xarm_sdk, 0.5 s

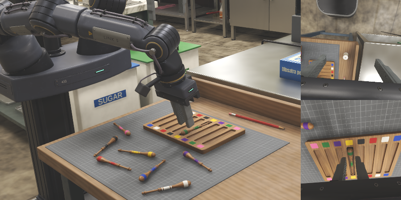R 678 -15 848, 0 26 -97, -100 1 0, 20. L 405 186 1062, 0 0 -100, 0 100 0, 110. Camera 1479 -739 1318, -74 57 -35, 63 77 -8
right.set_servo_cartesian([678.4, -14.9, 847.7, 179.9, 15.2, -90.4])
right.set_gripper_position(151)
left.set_servo_cartesian([404.9, 186.4, 1062.1, -180.0, -0.1, -180.0])
left.set_gripper_position(850)

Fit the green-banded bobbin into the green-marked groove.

right.set_servo_cartesian([678.4, -13.8, 829.7, 179.9, 15.2, -90.4])
left.set_servo_cartesian([404.9, 186.2, 1062.1, -180.0, -0.1, -180.0])
